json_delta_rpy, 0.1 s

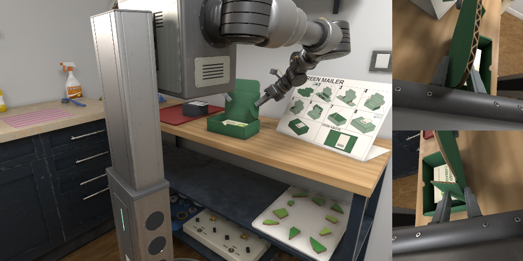R 563 85 147, -24 71 -66, 97 22 -12, 26. L 528 235 149, 9 -75 -66, -97 -22 13, 31. Base. Camera -388 -677 429, 57 75 -33, 79 -61 -3

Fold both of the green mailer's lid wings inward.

{"right": {"position": {"x": 1.9, "y": 1.3, "z": -0.5}, "rotation": {"roll": 0.1, "pitch": 0.1, "yaw": -0.1}, "grip": 0.01}, "left": {"position": {"x": 2.0, "y": -0.2, "z": -0.1}, "grip": 0.02}}
